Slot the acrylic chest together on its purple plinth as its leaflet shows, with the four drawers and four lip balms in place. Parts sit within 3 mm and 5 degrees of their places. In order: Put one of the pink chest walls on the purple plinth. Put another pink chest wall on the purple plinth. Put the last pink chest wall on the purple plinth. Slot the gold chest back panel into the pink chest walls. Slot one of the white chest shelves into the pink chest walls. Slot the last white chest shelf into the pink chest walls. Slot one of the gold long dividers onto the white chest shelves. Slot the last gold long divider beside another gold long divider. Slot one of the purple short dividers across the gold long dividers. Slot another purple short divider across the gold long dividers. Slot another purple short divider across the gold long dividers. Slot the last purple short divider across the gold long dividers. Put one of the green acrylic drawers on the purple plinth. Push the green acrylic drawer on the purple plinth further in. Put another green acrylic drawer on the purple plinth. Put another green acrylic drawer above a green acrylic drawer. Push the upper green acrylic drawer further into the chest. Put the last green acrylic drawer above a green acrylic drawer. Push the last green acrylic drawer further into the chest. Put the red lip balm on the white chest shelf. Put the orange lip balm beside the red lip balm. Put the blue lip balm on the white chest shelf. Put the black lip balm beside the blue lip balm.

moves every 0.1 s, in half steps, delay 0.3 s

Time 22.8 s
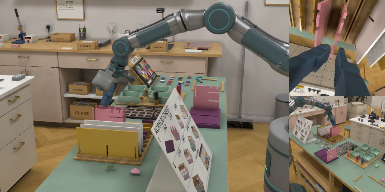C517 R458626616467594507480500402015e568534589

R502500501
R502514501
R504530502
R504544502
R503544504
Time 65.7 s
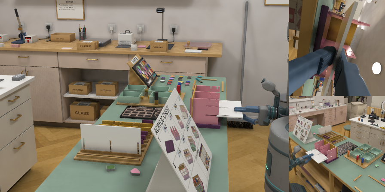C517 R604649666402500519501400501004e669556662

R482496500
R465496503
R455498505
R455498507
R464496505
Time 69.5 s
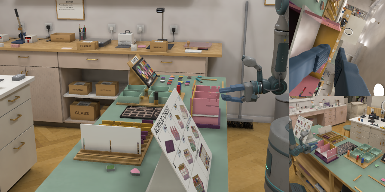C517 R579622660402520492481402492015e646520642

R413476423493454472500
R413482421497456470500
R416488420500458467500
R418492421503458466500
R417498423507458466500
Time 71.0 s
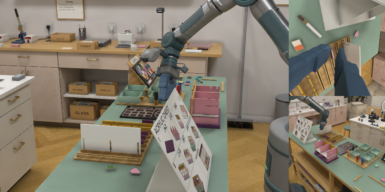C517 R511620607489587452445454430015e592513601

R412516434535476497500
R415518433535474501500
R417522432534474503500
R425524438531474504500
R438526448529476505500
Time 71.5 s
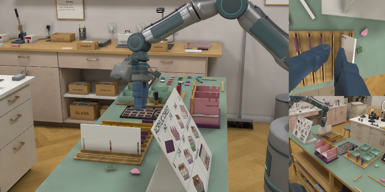C517 R490625592500597477460479411015e575524586

R456526466521480503500
R474524481514484502500
R490514493
R498504499
R504496502499500502500
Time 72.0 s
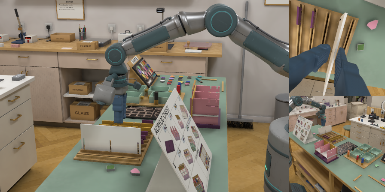C517 R475632580501600500479500402015e564536574

R504498502
R502500501
R502514501
R504530502
R505540503
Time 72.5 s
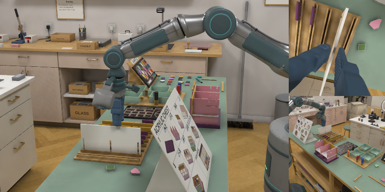C517 R474633580501600501480501402015e564536573

R505540504
R504530506
R505522504
R503510504
R504502502499500502485
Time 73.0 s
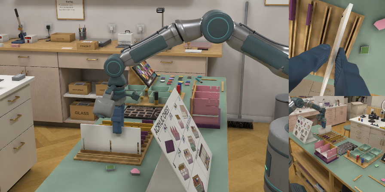C517 R474642581501600500480501402015e562540574

hold
hold
hold
hold
hold
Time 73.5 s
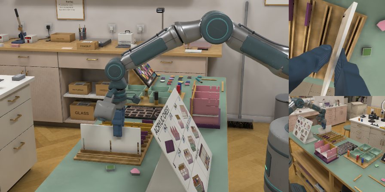C517 R475643581500600500480500402004e562540574

R502494501
R502476501
R503450499
R506418501
R513404504495502497500
R543426521479506492500
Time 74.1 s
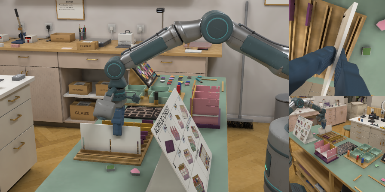C517 R474639581500600500480500402004e563538574

R575464538463510489500
R594490558456514490500
R597496566458516491500
R593498569461516493500
R591496570462516495500
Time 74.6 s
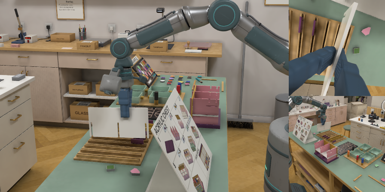C517 R487626587504598479474481405004e571528583

R587494573464516501500
R589494573465516503500
R587492573468518507500
R586490570469518510500
R585488567470520512500
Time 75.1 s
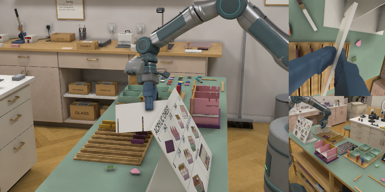C517 R512625606499584445460449424004e583521602

R585486567472520513500
R588486566474522517500
R588486566475524519500
R590484563478524523500
R588484562480526524500
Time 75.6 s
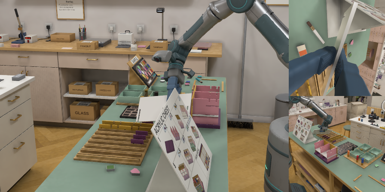C517 R531623622479567429457429445004e598518618

R589484560483528525500
R591486559485530526500
R592486557486532529500
R593486555488534530500
R594488554493536530500
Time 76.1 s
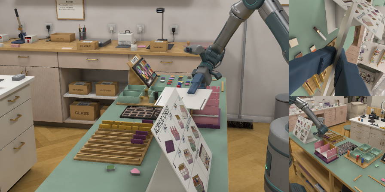C517 R554619639448546428465412469004e617517631

R598490551495538529500
R599494547498540528500
R598496546500542529500
R596500541501542527500
R595508538501544525500
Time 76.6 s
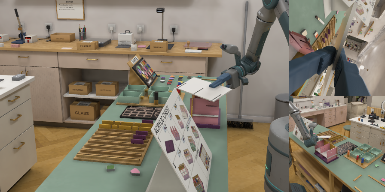C517 R579617653417524449482403484004e639519640

R595516534501546521500
R592524530500548518500
R582538523497548516500
R569554517492546512500
R544568510486538507500
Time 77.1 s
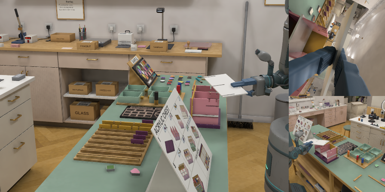C517 R603620663401504488497401487004e663526646

R517570501483528503500
R492558498485516499500
R479538497490508498500
R475516497495502497500
R479502499
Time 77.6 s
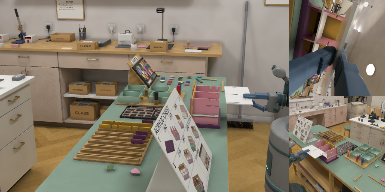C517 R612636665402498518501400498004e676542654

R489496499
hold
hold
R494498499
R485498499
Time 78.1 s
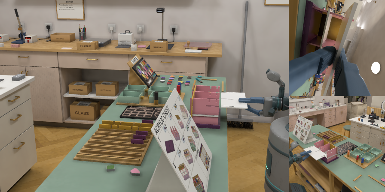C517 R608638666402500519500400501004e673544656

R479498501502502501500
R482496500
R489496499
hold
hold
hold
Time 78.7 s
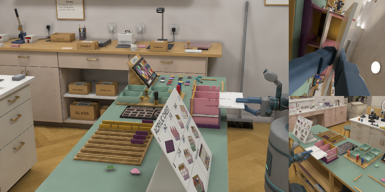C517 R604638666402500520500400500004e669544657

R482498500
R464498505
R451498505
R453496506
R463496504500500500500
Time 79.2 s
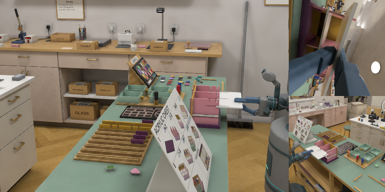C517 R599638667402500520500400500004e665544658

R472498502
R475498501
R470498503
R460496505
R453498506
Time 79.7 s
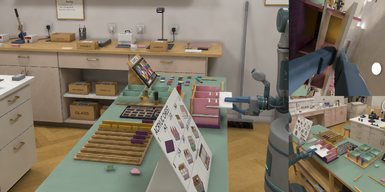C517 R591638669402500520500400500004e655544659

R455498505
R464496505
R474496503
R481496502
R491496500
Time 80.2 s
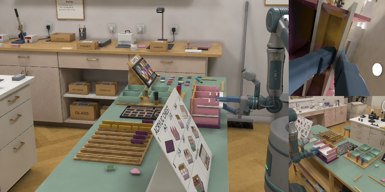C517 R580638671402500520500400500004e644544659

hold
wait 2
R501498498500500500510
R501498498500500500506
hold
hold
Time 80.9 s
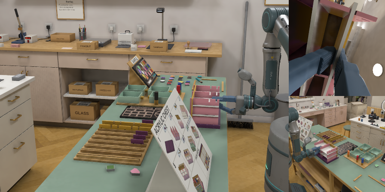C517 R578638671402500519500400501004e641544658

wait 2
R504496497
R507494494
R521492492
R540494490
R554482484504496500503
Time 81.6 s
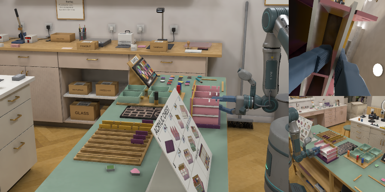C517 R578638671402500519500400501012e642544658

R557460474510490494500
R528438465516480485500
R480424457521466479500
R436426452521454475500
R414440452517450473500
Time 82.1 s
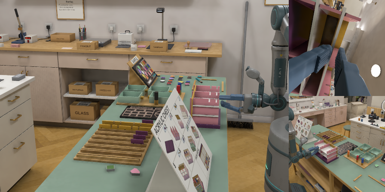C517 R589633668401502515497400496015e653534653

R406458455514448471500
R400472459513448473500
R397484460512450470500
R397496460512454470500
R398504463513456468500
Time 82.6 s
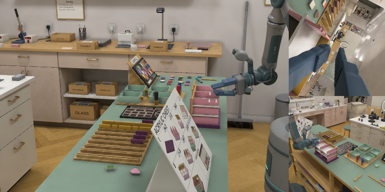C517 R571619657406526477479405476015e636514634

R400514463515458469500
R399520465517462468500
R400526463519464469500
R402530464522468468500
R405536468525470470500
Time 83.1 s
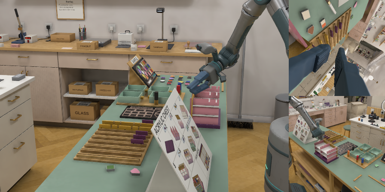C517 R544620648433553448468416456015e615514627

R406540469529472472500
R406544469532474475500
R406548471534476476500
R408550474537476478500
R410554475541478480500
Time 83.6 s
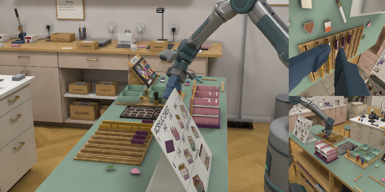C517 R519630641467579448463439430015e593524620

R411556478545478484500
R418556481546480487500
R428552488543482489500
R445546494535486492500
R463538498527490495500
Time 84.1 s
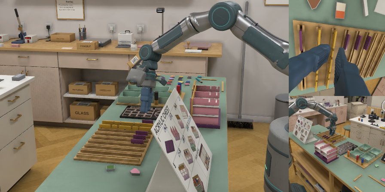C517 R492645635494598479473478406015e572540609

R482526500517494497500
hold
hold
hold
R503498499
